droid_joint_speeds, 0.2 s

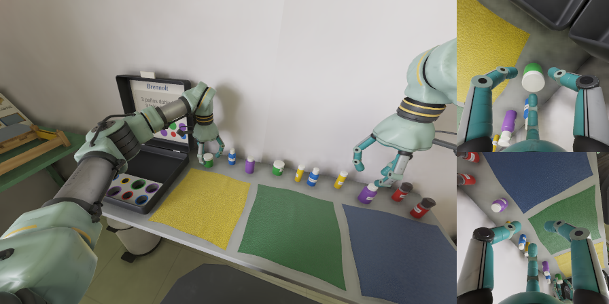R joints 104 35 -81 87 153 -137 -15, 528 -201 180, 0 0 -100, -52 85 0, 45, tips 0 -31 147, 27 15 147, -27 15 147. L joints 87 38 -76 70 -140 125 50, 601 297 50, 0 0 -100, 48 88 0, 58, tips 0 37 146, 32 -18 147, -32 -18 147. Torso joints 245. Base. Head 20 36. Camera 109 30 476, 76 28 -59, 34 -94 0

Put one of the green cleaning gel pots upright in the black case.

[0.00, 0.00, 0.00, 0.00, 0.00, 0.00, 0.00, 0.68, 0.000, 0.000, 0.000, 0.000, 0.000, 0.000, 0.000, 0.000, 0.000, 0.00, 0.00, 0.00, 0.00, 0.00, -0.01, 0.00, 0.59, 0.000, 0.000, 0.000, 0.000, 0.000, 0.000, 0.000, 0.000, 0.000, 0.000, 0.000, 0.000, 0.00, 0.00, 0.00]
